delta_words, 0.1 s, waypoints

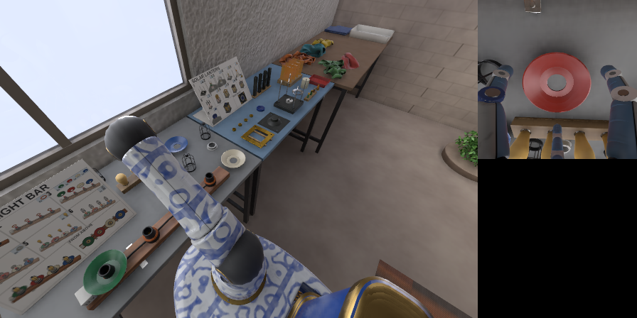R -346 730 518, 0 100 1, -92 1 -40, 142, tips 0 -82 147, 71 41 147, -71 41 146. Base. Camera 1601, 0 76 65, 100 0 0

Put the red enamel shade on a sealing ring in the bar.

R down 10 tipaway 0t500500500i500500500m500500500 B500500500
